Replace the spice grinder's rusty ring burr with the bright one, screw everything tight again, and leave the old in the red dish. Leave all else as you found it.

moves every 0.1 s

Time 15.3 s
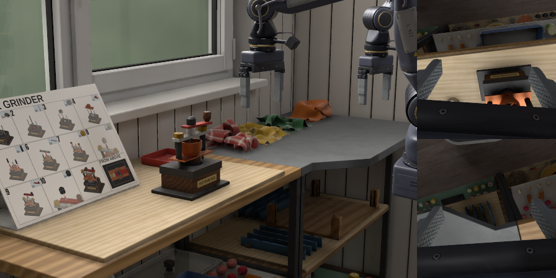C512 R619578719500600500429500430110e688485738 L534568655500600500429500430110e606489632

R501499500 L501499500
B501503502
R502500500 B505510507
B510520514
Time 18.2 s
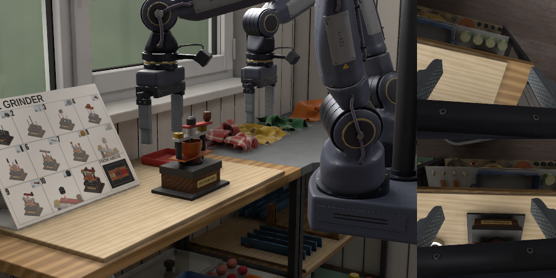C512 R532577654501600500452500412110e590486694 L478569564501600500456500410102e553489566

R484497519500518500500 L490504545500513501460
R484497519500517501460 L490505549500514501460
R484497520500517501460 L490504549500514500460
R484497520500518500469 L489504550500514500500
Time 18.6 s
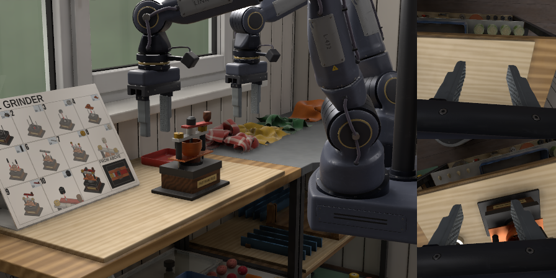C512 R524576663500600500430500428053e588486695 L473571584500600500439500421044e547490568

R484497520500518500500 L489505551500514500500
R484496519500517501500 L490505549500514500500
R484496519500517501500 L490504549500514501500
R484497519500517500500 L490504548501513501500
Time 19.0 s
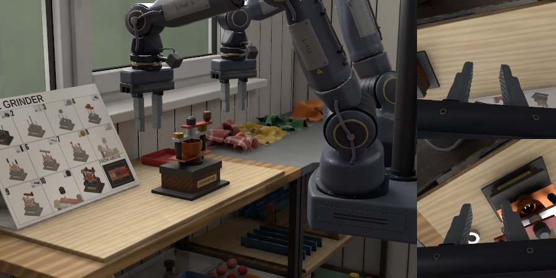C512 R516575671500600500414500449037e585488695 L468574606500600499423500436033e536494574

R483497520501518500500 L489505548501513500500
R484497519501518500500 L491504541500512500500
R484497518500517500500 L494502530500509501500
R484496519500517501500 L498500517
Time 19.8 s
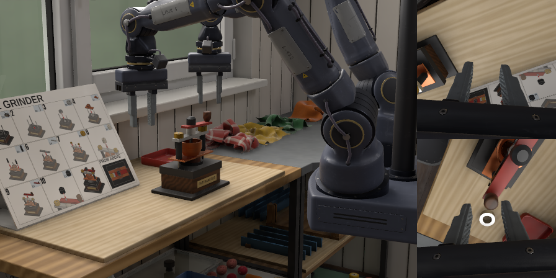C512 R501572687500600500400500500037e576492695 L463576625500600500413500451033e526498582

R499499504
L502499500
R501499500
hold
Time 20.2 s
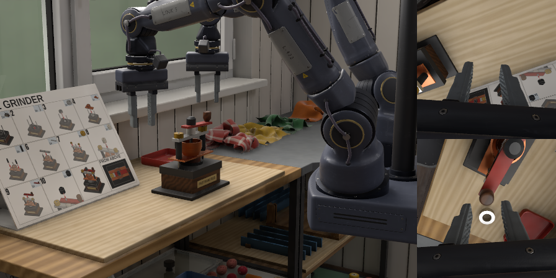C512 R500572688500600500400500502037e576492695 L463576625500600500413500451033e526498582

hold
R502499500
L502498500
hold
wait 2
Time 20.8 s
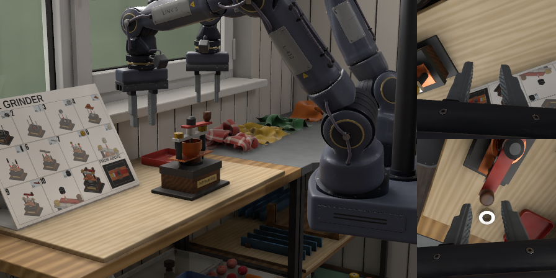C512 R500572688500600500400500502037e576492695 L463576625500600500413500451033e526498582

R501508500 L501499500500521500500
R501517500 L501499500500541500500
R501521500 L501500500500548500500
R500520500500499500488 L501500500500548500500
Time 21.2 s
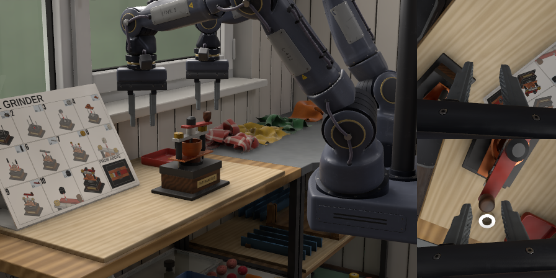C512 R500578688500600500400500502037e574493695 L463576625500600500400500497033e525499580

R496512502500497500500 L502499500500548500500
R491504505500495500500 L502499500500548501500
R484500507500493500500 L502499500500549501500
R478499507500490500500 L501499500500548500500
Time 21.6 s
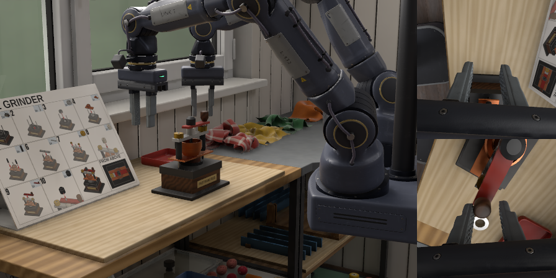C512 R496582690500600500400500495025e569496695 L464576625500600500424500565033e524501577

R473499504500488500500 L500500501499548500500e492508493
R472500500500487500500 L500499500499548500500
R472500494500487500500 L502499499500548500500
R473499489500487501500 L502499500500548500500
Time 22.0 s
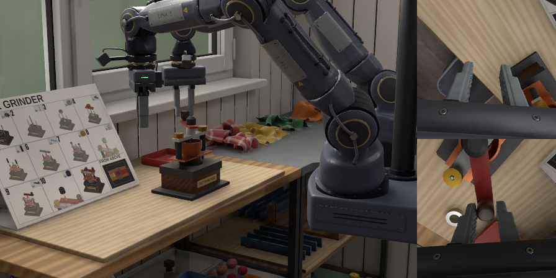C512 R483582689501600500403501476025e559504694 L463576625500600500487500599033e522503574

R477499486500488501500 L501499500500548500500
R482499485500490501500 L501499501500544500500
R488500487500492500500 L502499500500528500500
R493499491500495500500
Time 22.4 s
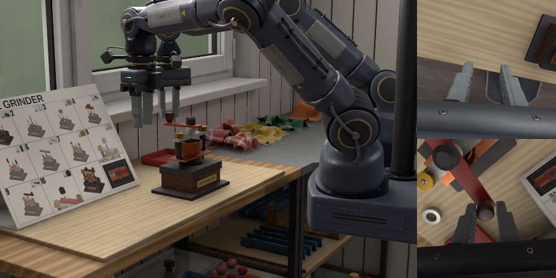C512 R475582683501600500408501461025e552511691 L463576625500600500545500589033e520505572

R497499495 L501499501
R501499498500499501500
hold
hold
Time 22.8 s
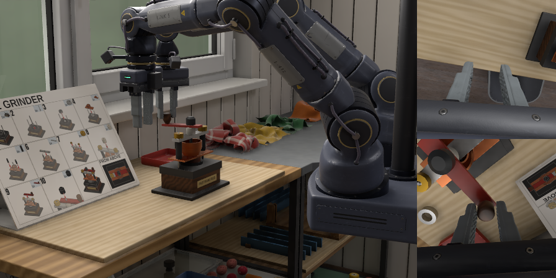C512 R474582682500600500409500459025e551511690 L463576625500600500546500589033e520505572

R501500501
hold
hold
R501499502
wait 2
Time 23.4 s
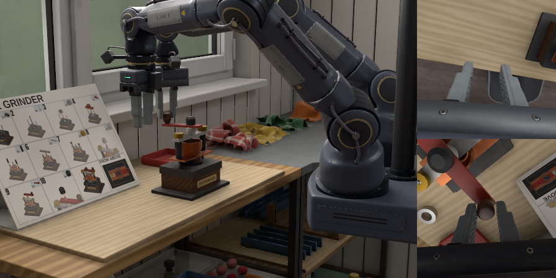C512 R473582682500600500409500459025e551511690 L463576625500600500546500589033e520505572

hold
R502489500500500500509
R503479501 L503499502500501500500
R508477504500503500500 L507500510500505500500
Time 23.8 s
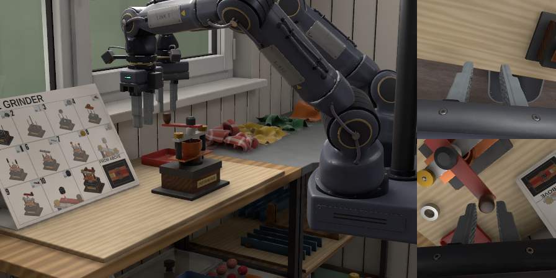C512 R474576683500600500409500459025e552511690 L464576626500600500547500588033e520505572

R515483508500506500500 L512502520500509500500
R525493515500509500500 L517504530500513501500
R533502521500513500500 L520504536500516501500
R539506524500516500500 L522504538500517500500
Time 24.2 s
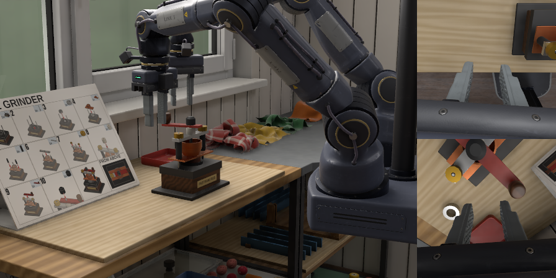C512 R485575690500600500403500475034e561502694 L471578639500600500565500576033e518506576

R544507526500518500500 L522505538500517500500
R545507527500518500500 L522505537500517500500
R545507527500518500500 L521504537500517500500
R545508526500518500500 L518504533500515500500
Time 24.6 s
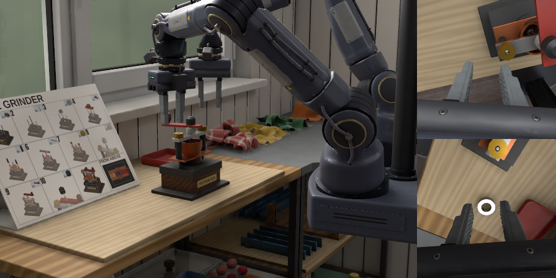C512 R504578701500600500400500502034e576492700 L480580655500600500582500557033e514508585

R543507525500517500500 L515503526500512500500
R538506522500515499500 L509502515500507500500
R528505516500511499500 L503500504
R515502509500506500500
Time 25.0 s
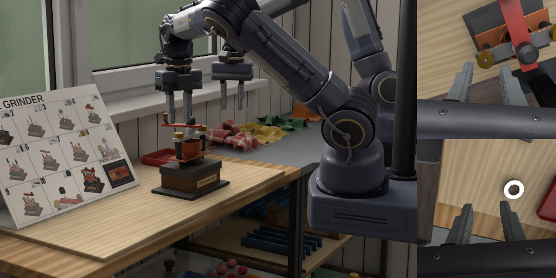C512 R519581710500600500402500522034e588488704 L482581661500600499587501550033e512510590

R506500503500502500500
L501499499
hold
R500499499
hold
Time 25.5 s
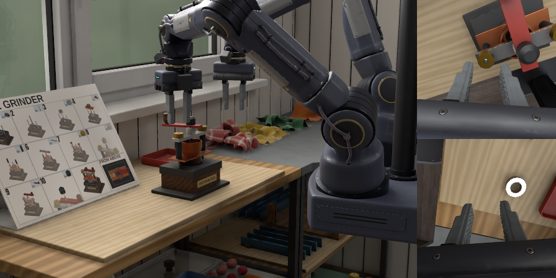C512 R519581710500600500403500523034e589488704 L482581661500600500587500550033e512510590

R500499498
R500498498
hold
R501499499
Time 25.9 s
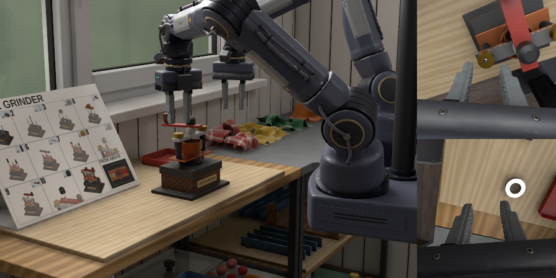C512 R519581710500600500403500523034e589488704 L482581661500600500586500550033e512510590

hold
hold
R501500500500521500500 L501508500e495507499
R501500500500541500500 L501517500e493509499
R501499499500548500500 L500520499
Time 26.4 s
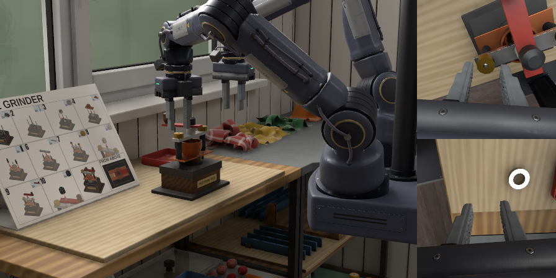C512 R519581710500600500419500559034e589488702 L482586661500600500586500550033e511512589

R501499500500548500500 L500517500500500500467
R501499500500548500500 L501511500
R501499500500546500500
R502499499500528500500
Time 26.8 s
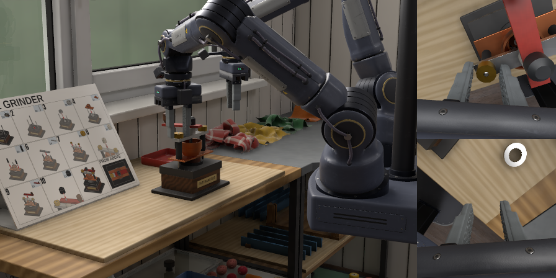C512 R519581710500600500474500597034e588487697 L482590661500600499587500550025e509513590

R501500500501509500500
R501500500
R501499499500500500500
hold
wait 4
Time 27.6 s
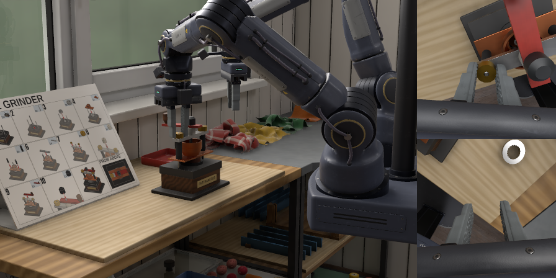C512 R519581709501600500478500598034e588487696 L482590661500600499586500550023e510513590

R502500501
hold
hold
hold
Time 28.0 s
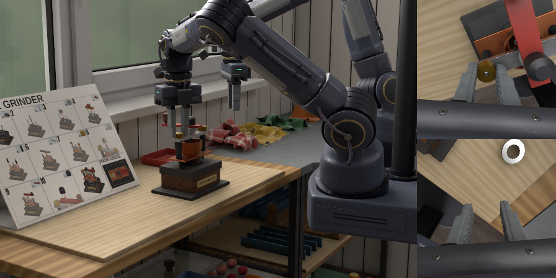C512 R519581710501600500478500597034e588487696 L482590661500600499586500550023e510513590

L502499500501477500500
L502499500501454500500
L502499500500445500500
L502499500500445500500
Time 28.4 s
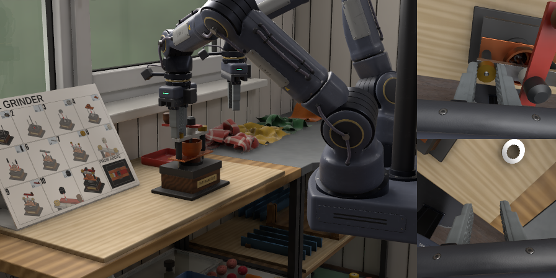C512 R519581710501600500478500597034e588487696 L482590661500600500538500592022e512510591

L502499500500444500500
L502499500500445500500
L502499500500445500500
L502499500500446500500
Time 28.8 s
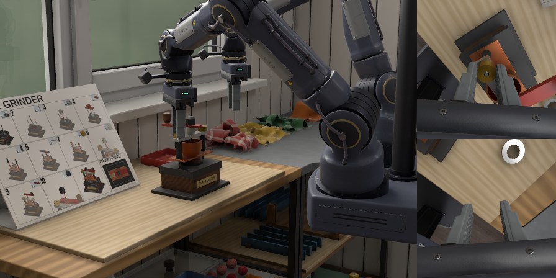C512 R519581710501600500478500597034e588487696 L482590661500600500457500590022e516506595

L502499500500446500500
L502499500500445500500
L502499500500445500500
L502499500500445500500
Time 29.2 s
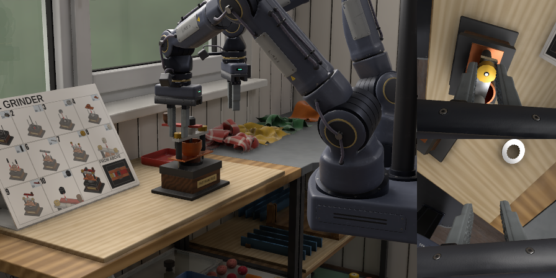C512 R519581710501600500478500597034e588487696 L482590661500600500404500529022e520502598

L501499500500445500500
L501499500500445500500
L501499500500445500500e506496507
L501499500500445500500
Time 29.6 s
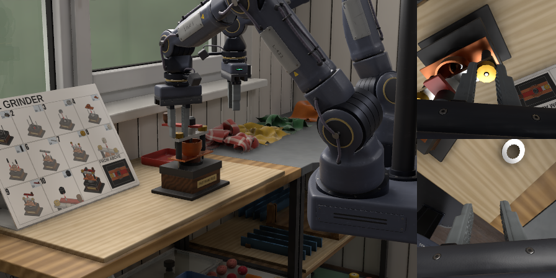C512 R519581710501600500478500597034e588487696 L482590661500600500414500448022e524500602

L501499500500445501500
L501499500500446501500
L501499500500444500500
L501499500500445500500
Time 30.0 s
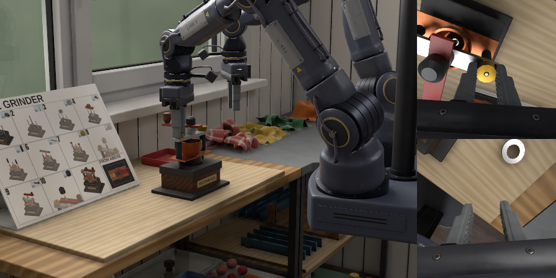C512 R519581710501600500478500597034e588487696 L482590661500600500480500402022e528498606

L501499500500445501500
L501499500500445501500
L501499500500446501500
L501499500500445501500
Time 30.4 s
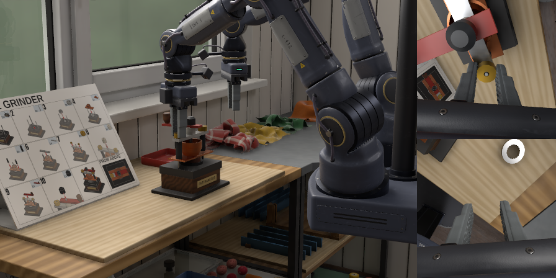C512 R519581710501600500478500597034e588487696 L482590661500600500559500419022e532496611

L501499500500445500500
L501499500500445500500
L501499500500445501500
L501499500500446501500
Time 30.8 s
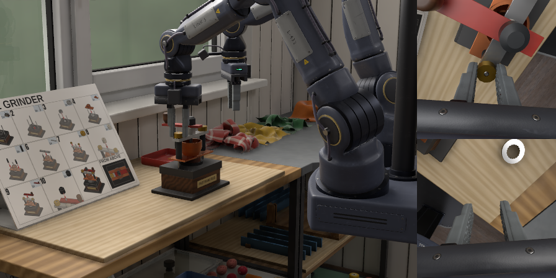C512 R519581710501600500478500597034e588487696 L482590661500600500599500489022e536495617

L501499500500445501500
L501499500500445501500
L502499500500446500500
L502499500500449500511e515503523
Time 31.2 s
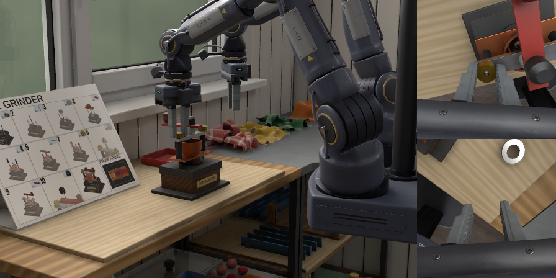C512 R519581710501600500478500597034e588487696 L482590661500600500575500566022e541495623

L502499500500468501500
hold
L501499499500499500500
hold
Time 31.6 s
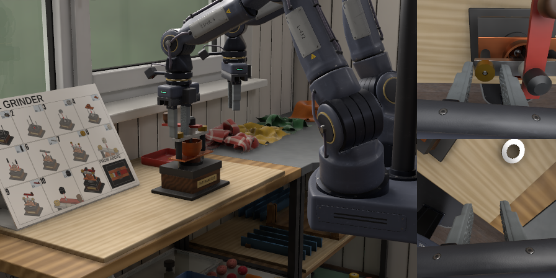C512 R519581710501600500478500597034e588487696 L482590661500600500561500579033e544495627

hold
hold
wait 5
L501499499500523500500e501501503
L501499499500546500500
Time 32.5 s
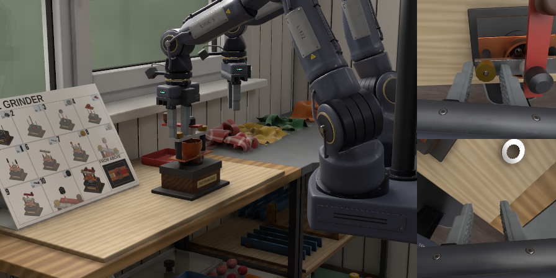C512 R519581710501600500478500597034e588487696 L482590661500600500572500569033e544496628

L501500499500554500500
L500500498500553500500
L501499499500555500500
L501499500500555500500
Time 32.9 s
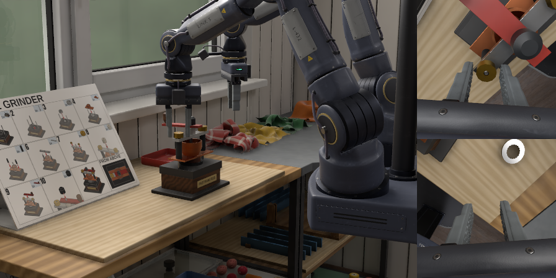C512 R519581710501600500478500597034e588487696 L482590661500600500600500494033e540495621

L501499500500555500500
L500499499500555500500
L501499499500554500500
L501500499500554500500
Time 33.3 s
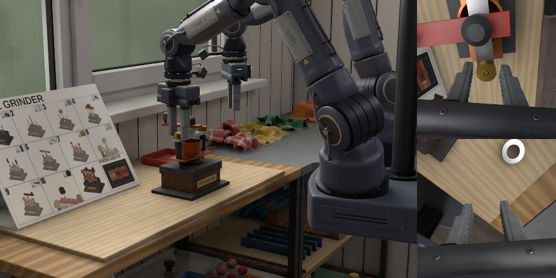C512 R519581710500600500478500597034e588487696 L482590661500600500563500422033e536495615

L501500500500554500500
L501499500500554500500
L501499499500554500500
L501499499499554500500
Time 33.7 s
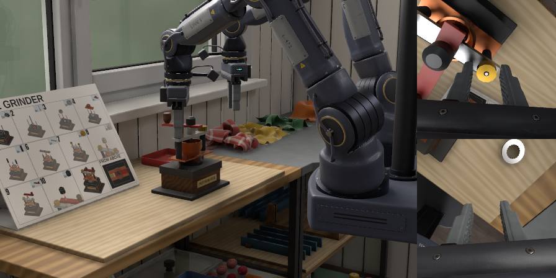C512 R519581710500600500478500597034e588487696 L482590661500600500485500401033e531496610

L501500499499554500500
L501500500500555500500
L501499500500554500500
L501499499500554500500
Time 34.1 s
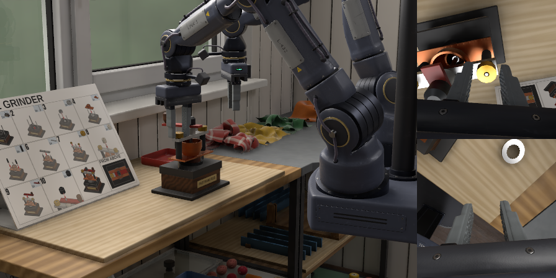C512 R519581710501600500478500597034e588487696 L482590661500600500417500444033e527498605

L501499499500554500500
L501499500500555500500
L501500500500554500500
L501500500499554500500
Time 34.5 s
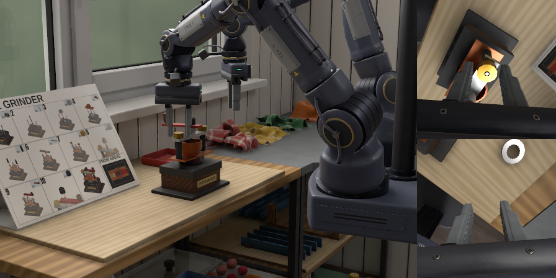C512 R519581710500600500478500597034e588487696 L482590661500600500403500523033e523500601

L501499500499555500500
L501499500500554500500
L501500499500553500500
L501500499500554500500
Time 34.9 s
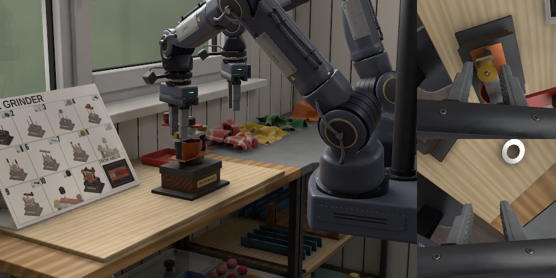C512 R519581710501600500478500597034e588487696 L482590660500600499452500588033e519503597

L501499500500554500500
L501499500500554500500
L501500500500554500500
L501500500500554500500e487513491
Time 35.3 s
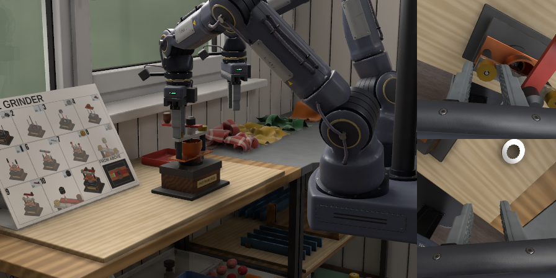C512 R519581710501600500478500597034e588487696 L482590661500600500531500595033e516506594

L501499499500555500500
L500499499500550500467
L501500500500531500500
L501500500500510500500
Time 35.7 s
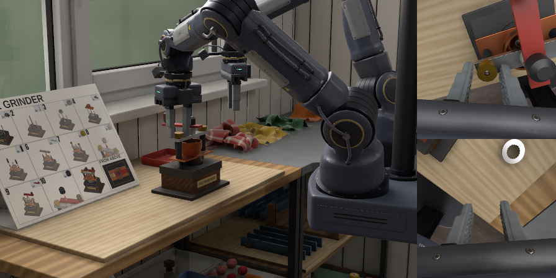C512 R519581710501600500478500597034e588487696 L482590660500600500584500554027e512510591

L501499500
hold
hold
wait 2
L501499500500477500500
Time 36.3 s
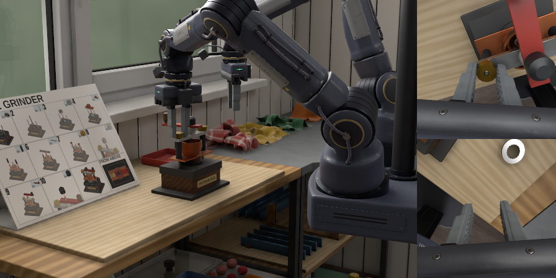C512 R519581710501600500478500597034e588487696 L482590661500600500585500553024e512510591

L501499500500454500500
L501499500500446500500
L501499499500445500500
L501499499500446500500
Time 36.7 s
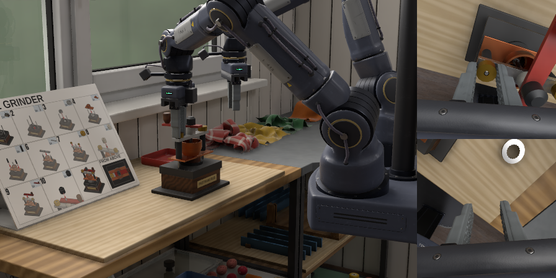C512 R519581710501600500478500597034e588487696 L482590661500600500526500597024e515506594

L501499499500444500500
L501499499500444501500
L501499499500445501500
L501499499500445500500
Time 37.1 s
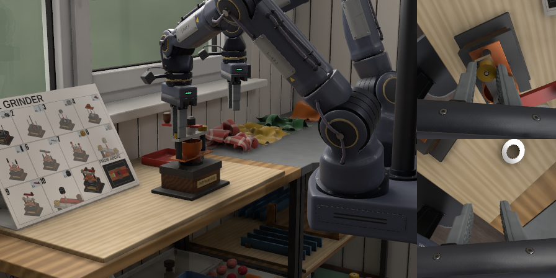C512 R519581710501600500478500597034e588487696 L482590661500600500444500583024e519503597

L501499499500445500500
L501499499500444500500
L501499499500446500500
L501499499500444500500
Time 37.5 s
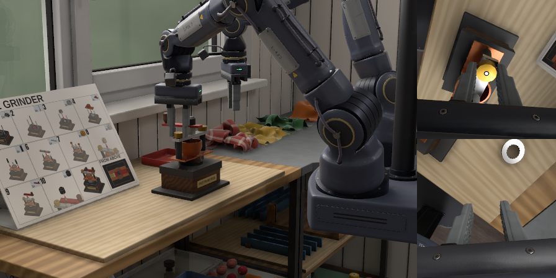C512 R519581710501600500478500597034e588487696 L482590661500600500401500515024e523500601

L501499499500444500500
L501499499500444500500
L501499499500445500500
L501499499500445501500
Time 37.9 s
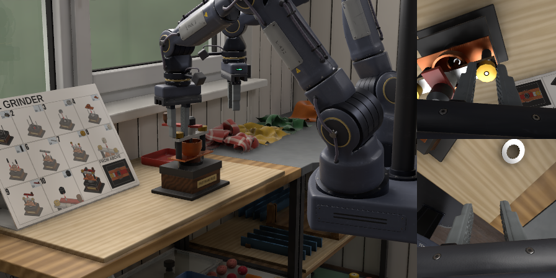C512 R519581710501600500478500597034e588487696 L482590661500600500423500437024e527498605

L502499499500444501500
L502499499500444500500
L502499499500445500500
L502499499500446500500
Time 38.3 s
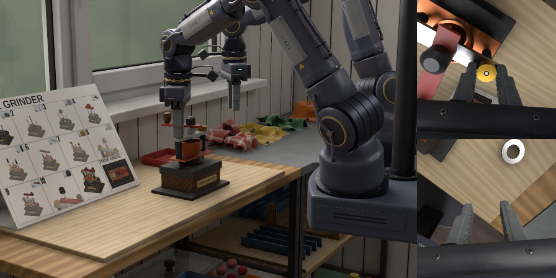C512 R519581710501600500478500597034e588487696 L482590661499600500496500400024e532496610

L502499499500446500500
L502499499500445500500
L502499499500446500500
L502499500500444500500
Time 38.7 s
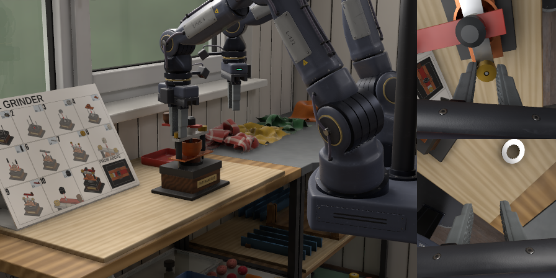C512 R519581710501600500478500597034e588487696 L482590660500600499571500430024e536495616

L502499500501445500500
L502499500501446500500
L502499500500444500500
L501499500500445500500
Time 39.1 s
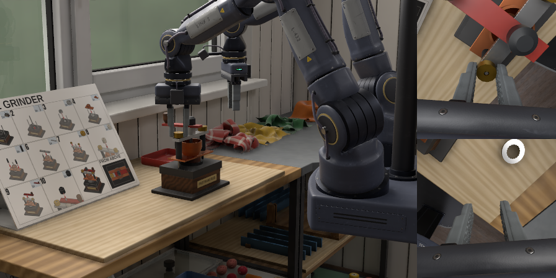C512 R519581710501600500478500597034e588487696 L482590660500600500600500506024e540495622

L501499500500445500500e509502514
L501499500500445500500
L501499500500449500510e516506526
L501499500500467500509
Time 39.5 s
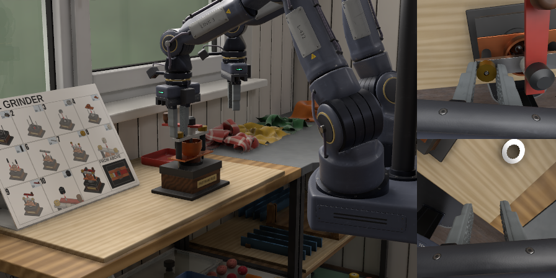C512 R519581710501600500478500597034e588487696 L482590660500600500563500577024e546496630

hold
hold
hold
hold
hold
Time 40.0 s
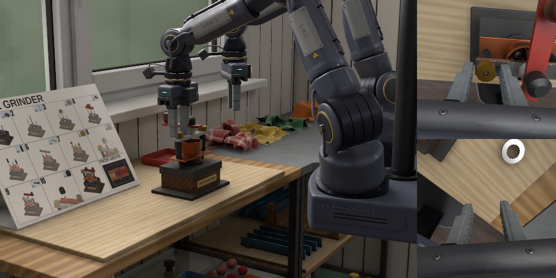C512 R519581710501600500478500597034e588487696 L482589661500600500556500583033e547496632

hold
L501499499500523501500e502502504
L501499499500546500500
L501499499499553500500
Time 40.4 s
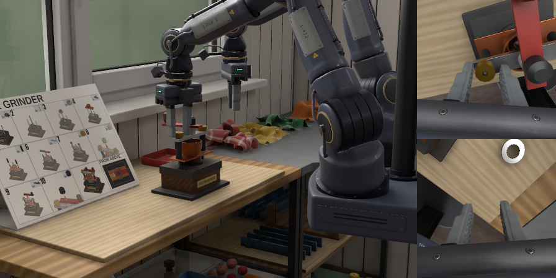C512 R519581710500600500478500597034e588487696 L482589661500600500586500550033e547496631

L500499499500555500500
L500499499500554500500
L501499499500554500500
L501499499500555500500
